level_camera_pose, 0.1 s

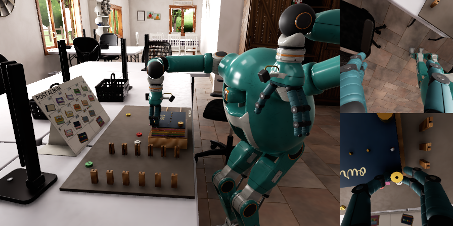R -55 408 959, 1 100 0, -18 1 -98, 25, tips 0 -22 145, 12 23 147, -12 17 146. L 282 222 555, 0 100 0, -35 0 94, 126, tips 0 75 145, 12 -74 147, -12 -74 147. Base. Camera 1275, 0 35 94, 100 -1 0
R486602490501600500482501402025t500500500i500500500m500500500 L570556389500600500465500594126t500500500i500500500m500500500 B500500500

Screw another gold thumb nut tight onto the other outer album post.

R486602490501600500487501401025
